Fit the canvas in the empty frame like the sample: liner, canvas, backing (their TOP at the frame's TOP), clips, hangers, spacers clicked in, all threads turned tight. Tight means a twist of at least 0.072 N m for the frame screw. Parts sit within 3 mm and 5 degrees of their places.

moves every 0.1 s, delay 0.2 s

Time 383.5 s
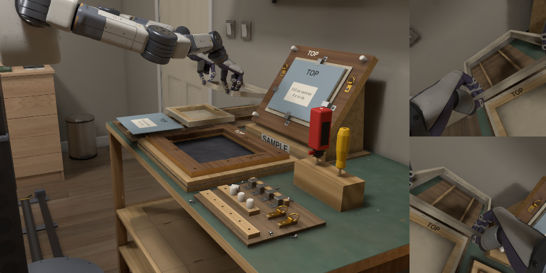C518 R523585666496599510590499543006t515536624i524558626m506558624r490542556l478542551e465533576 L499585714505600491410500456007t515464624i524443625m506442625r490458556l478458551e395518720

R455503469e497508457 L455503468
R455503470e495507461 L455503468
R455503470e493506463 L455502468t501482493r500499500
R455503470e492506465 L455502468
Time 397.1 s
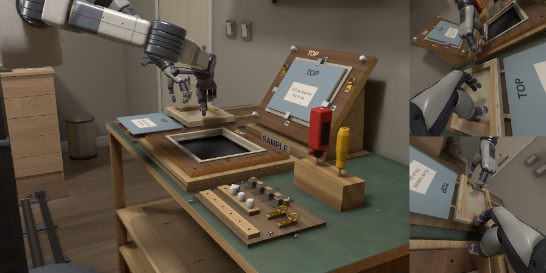C518 R497598640508600504497496600046t515516624i524577625m506578625r490540566l479539560e473527539 L472598687510599501421507561047t515484625i524422625m506422625r490460566l479461559e395493715

B500516500
hold
hold
B500500500
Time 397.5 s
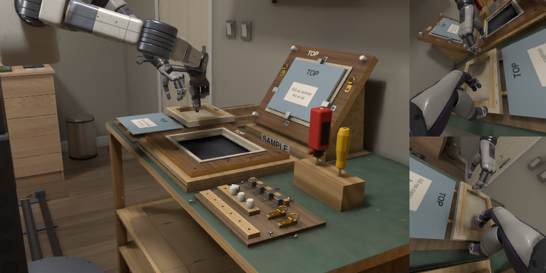C518 R491598651508600504497496600046t515516624i524577625m506578625r490540566l479539560e467527550 L467599699510599502421507561047t515484625i524422625m506422625r490460566l479461559e390493726

hold
L500500501499499500500
L500500501498497500500
L502499499496495501500
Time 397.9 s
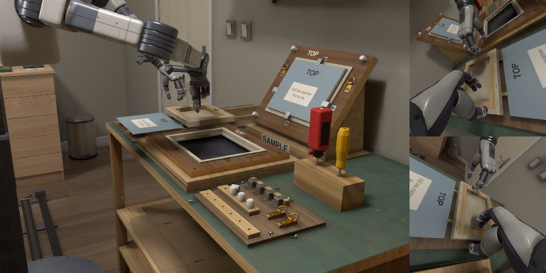C518 R492598650508600505497495600046t515516624i524577625m506578625r490540566l479539560e467527550 L467598698510599502421507561047t515484625i524422625m506422625r490460566l479461559e390493726

L504498497495494501500
L505497496494492501500
L505497497493490502500
L505497497491489502500e501500499
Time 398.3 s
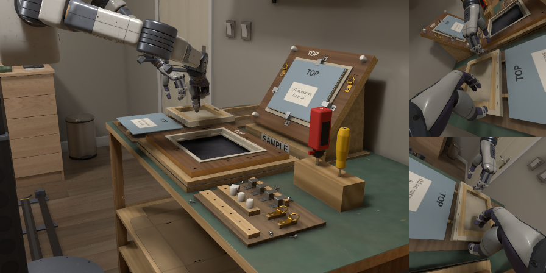C518 R492598651508600505497496600046t515516624i524577625m506578625r490540566l479539560e467527550 L468598697509600498417509555047t515484625i524422625m506422625r490460566l479461559e390493727

L507496497489487502500
L508495496488485503500
L509495496487484504500
L510495496486483504500e500503500
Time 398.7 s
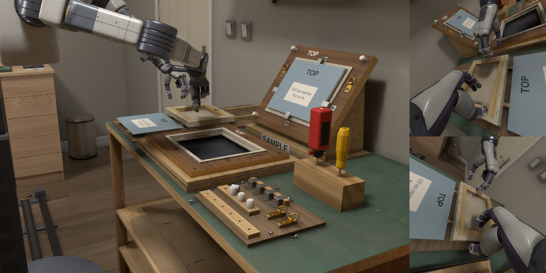C518 R492598651508600505497496600046t515516624i524577625m506578625r490540566l479539560e467527550 L469597696508599489410512543047t515484625i524422625m506422625r490460566l479461559e390494727

L511494497484481504500e500503500
L511494498483480504500e499504501
L511493499482479505500e499503501
L512493499481478506500e498505502
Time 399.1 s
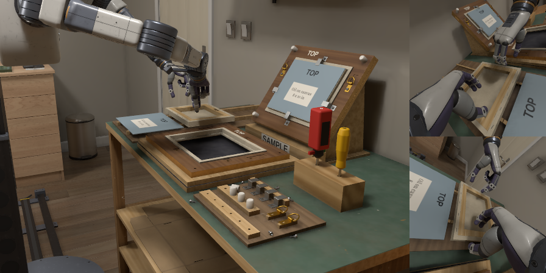C518 R492598651508600505497496600046t515516624i524577625m506578625r490540566l479539560e467527550 L474594693508595468402513513047t515484625i524422625m506422625r490460566l479461559e390495727

L514492500480476506500e499504501
L513494502479476507500
L513494503477475507500e500507501
L513494504476475507500e497508503
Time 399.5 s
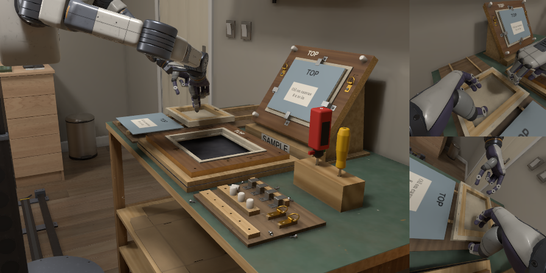C518 R492598651508600505497496600046t515516624i524577625m506578625r490540566l479539560e467527550 L479591692515584447402504479047t515484625i524422625m506422625r490460566l479461559e390497727

L512494505475474508500e498507502
L513494507474473508500e499506501
L512495507474473508500e500507501
L511496508473473509500e499506501
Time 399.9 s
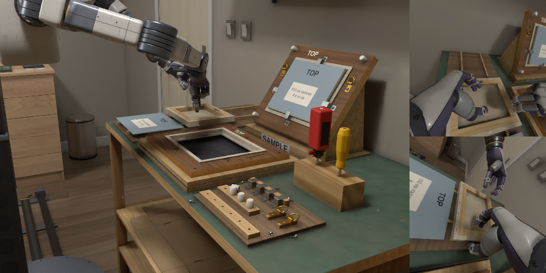C518 R492598651508600505497496600046t515516624i524577625m506578625r490540566l479539560e467527550 L485587693530564429417481448047t515484625i524422625m506422625r490460566l479461559e390499727

L510497509472474509500
L509498510471473509500
L509498510471473509500
L508499509470474509500
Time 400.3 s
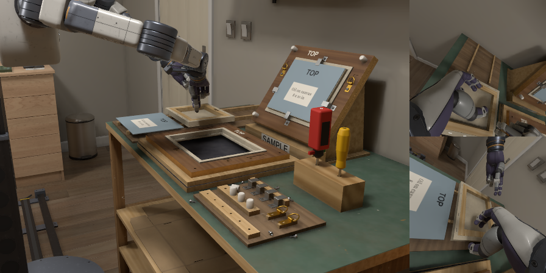C518 R491598651508600505497496600046t515516624i524577625m506578625r490540566l479539560e467527550 L491585696552540424445448435047t515484625i524422625m506422625r490460566l479461559e389502728

L507501509469474509500
L505502509470475508500
L505501508470475508500
L504502508469476508500
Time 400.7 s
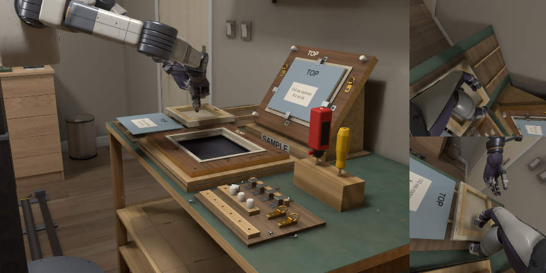C518 R492598651508600505497496600046t515516624i524577625m506578625r490540566l479539560e467527550 L495583701576517437478416450047t515484625i524422625m506422625r490460566l479461559e389504728

L504502508469477508500
L502503508470477508500e497508502
L502503506470478507500e498506501
L502503505471479506500e502502499
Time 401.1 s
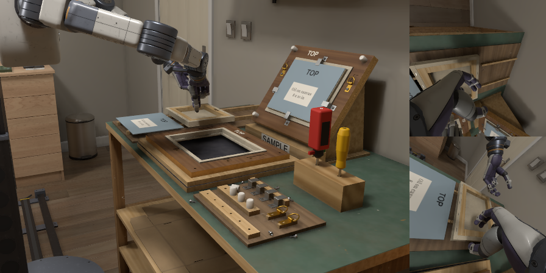C518 R492598651508600505497496600046t515516624i524577625m506578625r490540566l479539560e467527550 L498584705593504463500401488047t515484625i524422625m506422625r490460566l479461559e388508729

L502503505469478507500e501505499
L502504506465475508500e499505500
L502503505468477506500e500505500
L502502504473481505500e499504500
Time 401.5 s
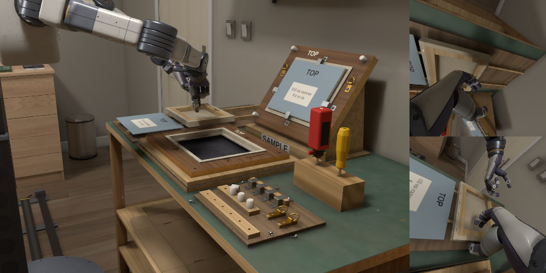C518 R491598651508600505497496600046t515516624i524577625m506578625r490540566l479539560e467527550 L499585708599504490506404528047t515484625i524422625m506422625r490460566l479461559e388509728

L501502504473482505500e500504500
L501501503475483504500e498505501
L501502503477484504500
L501502502479485504500
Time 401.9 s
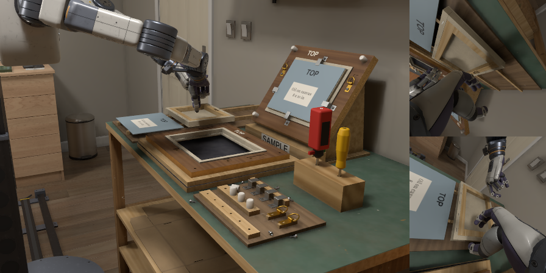C518 R492598651508600505497496600046t515516624i524577625m506578625r490540566l479539560e467527550 L499586711598513516499425566047t515484625i524422625m506422625r490460566l479461559e388511728

L501501502481487503500
L501501502482488502500e500503500
L501500502483489502500
L502500502485490502500
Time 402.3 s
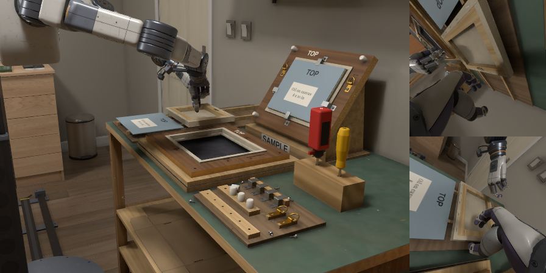C518 R492598651508600505497496600046t515516624i524577625m506578625r490540566l479539560e467527550 L500587712592524530488446583047t515484625i524422625m506422625r490460566l479461559e387513729

L501501502487491502500
L500501502489493501500
L500500501491494501500e500501500
L501500501493495501500
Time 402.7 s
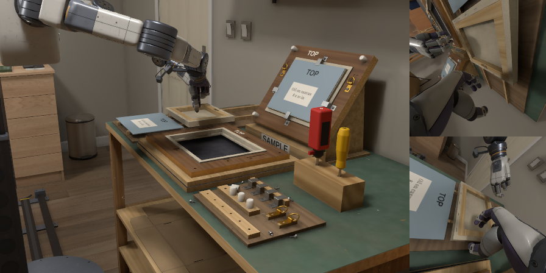C518 R492598651508600505497496600046t515516624i524577625m506578625r490540566l479539560e467527550 L500588714586536537474468591047t515484625i524422625m506422625r490460566l479461559e387514729

L501500500495497500500
L500500500497498500500
hold
hold
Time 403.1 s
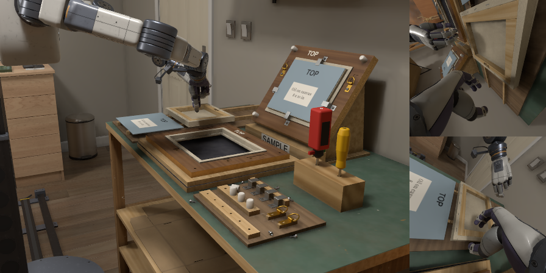C518 R492598651508600505497496600046t515516624i524577625m506578625r490540566l479539560e467527550 L500588714582541539468477592047t515484625i524422625m506422625r490460566l479461559e387515729

hold
hold
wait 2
L500500499
hold
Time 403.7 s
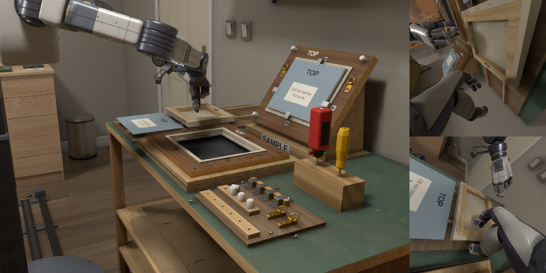C518 R492598651508600505497496600046t515516624i524577625m506578625r490540566l479539560e467527550 L500588714582542539467478592047t515484625i524422625m506422625r490460566l479461559e386515729

hold
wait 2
L502499501500499501500
L505499501500497502500
L508498502499495503500
